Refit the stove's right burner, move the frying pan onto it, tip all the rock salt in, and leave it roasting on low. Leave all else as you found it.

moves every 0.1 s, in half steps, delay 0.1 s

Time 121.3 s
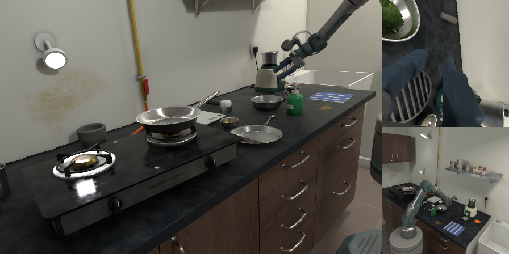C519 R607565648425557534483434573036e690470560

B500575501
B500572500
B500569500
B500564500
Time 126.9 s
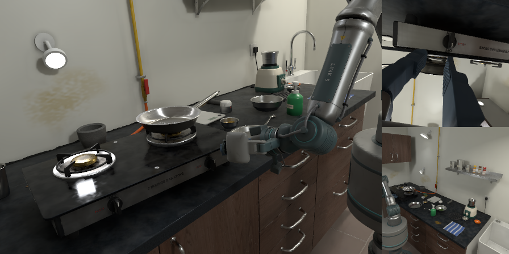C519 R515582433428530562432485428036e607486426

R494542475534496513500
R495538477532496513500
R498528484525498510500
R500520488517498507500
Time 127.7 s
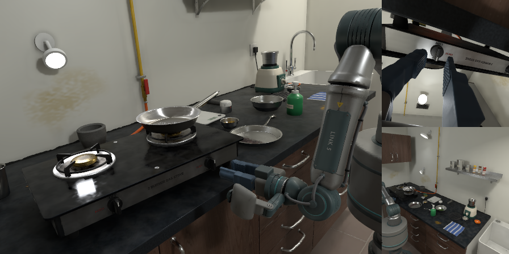C519 R513594426424500565435500424036e596510411

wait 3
R504496503
hold
R504496503
hold
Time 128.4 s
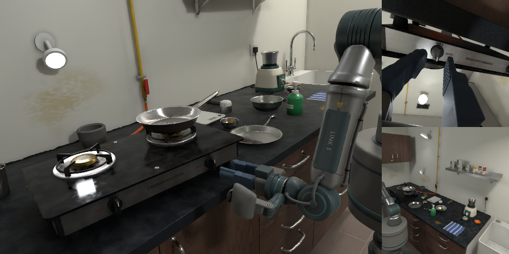C519 R513594426424500565435500424036e596510411

hold
R492496513500500500486
R482494526
R476494535
R479496533
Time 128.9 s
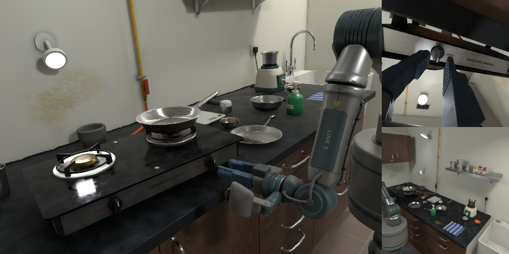C519 R510594430424500565435500424022e594510414

R482496528
R484496526
R485496522
R487496520
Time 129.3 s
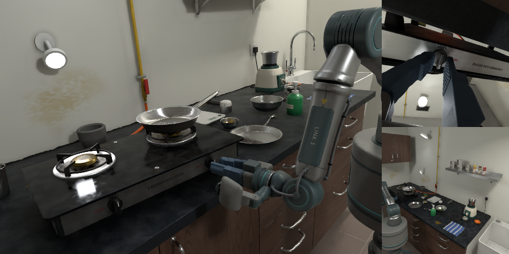C519 R506594435424500565435500424022e591510418

R494498513
hold
hold
R502496500500500500478
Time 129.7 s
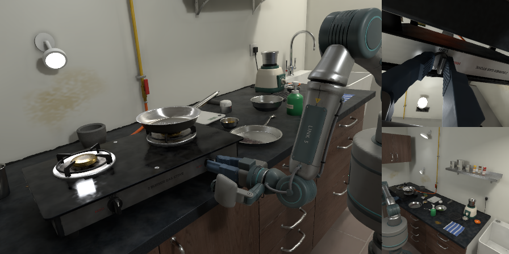C519 R504594438424500565435500424022e590510419

hold
R502496500
hold
hold
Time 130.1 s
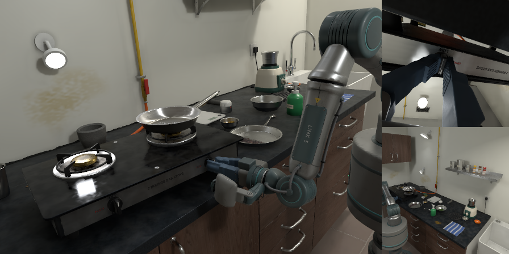C519 R504594438424500565435500424010e590510419

hold
R502498498510500487500
R504498501520500473500
R504500501533498456500
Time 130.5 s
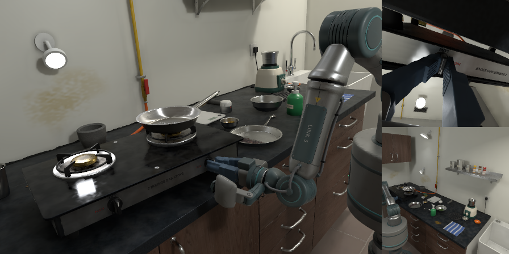C519 R504594438424501565435506424010e591510419

R506502501543498444500
R506502501551500431500
R508502501556500426500
R508502501556500424500
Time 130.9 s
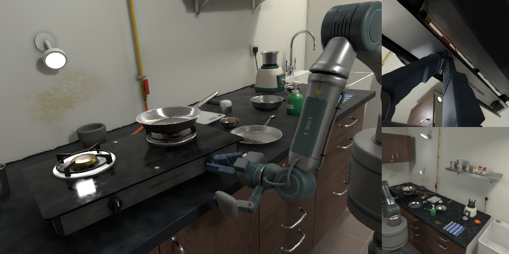C519 R504595438427512568451560437010e592506420

R508500503556500422500
R510500503556500422500
R510498503556502422500
R510498503556502424500
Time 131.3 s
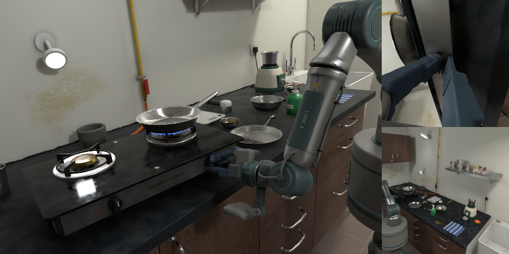C519 R505596439434519573487592464010e593505421

R510496503556502424500
R510494503558502422500
R510494503558502422500
R508492503558502424500
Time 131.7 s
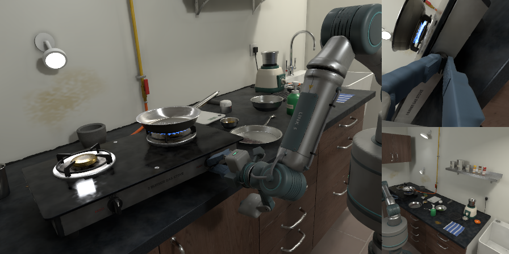C519 R506596439445520581538593503010e592508419

R508492503558502426500
R508490503558502428500
R506490501555502432500
R506490501548502440500
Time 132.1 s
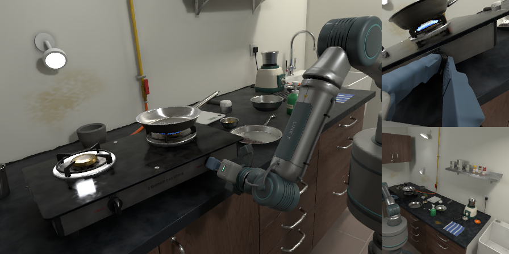C519 R507595440453512587577555533010e589514417

R504492501537502453500
R504492501527502468500
R502494500519502479500
R502494498
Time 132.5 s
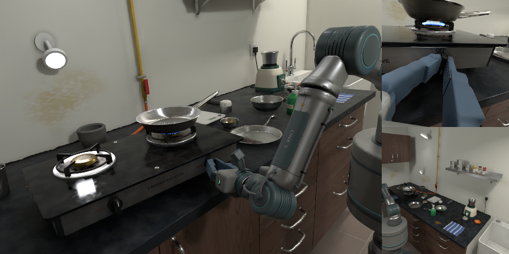C519 R508594440456505590589519542010e587519416

hold
R502496498502500500500
hold
hold
R502496498502500500516
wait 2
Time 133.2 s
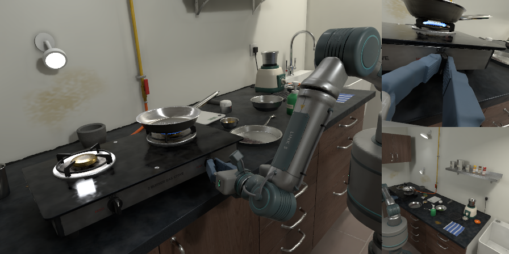C519 R508594440456505590589517542010e587519416

hold
hold
hold
R507496493
R519496481
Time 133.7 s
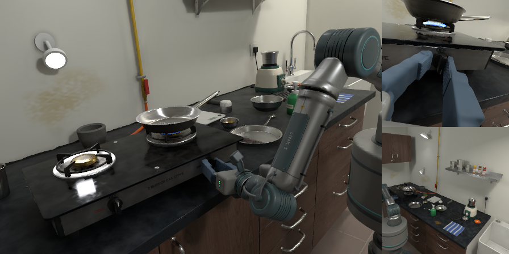C519 R508594440457504590589517542026e587519416

R529494466
R537490459
R541474454500502500519
R544452448
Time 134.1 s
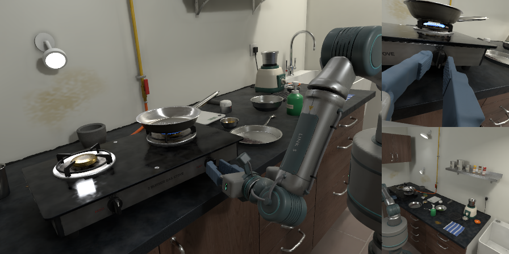C519 R512593434456504590589517543026e590518412

R545434444500500500537
R545430444
R540440451500500500530
R530454464
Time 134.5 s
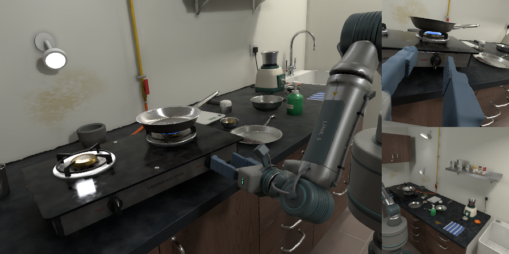C519 R521582424456504590589517543063e598511408

R519472481
R509486493502502502500
hold
hold
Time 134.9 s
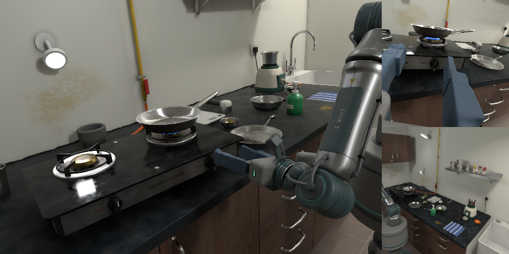C519 R525576419456504590589517542070e602507407

R502498500
hold
hold
hold
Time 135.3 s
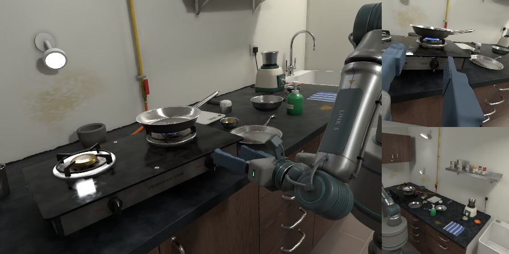C519 R525576418457503590589517542070e602508407

hold
hold
hold
hold
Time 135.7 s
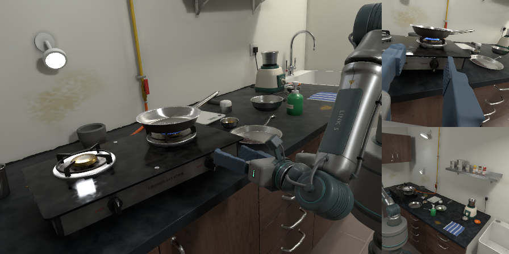C519 R525576418457503590589517542070e602508407

done
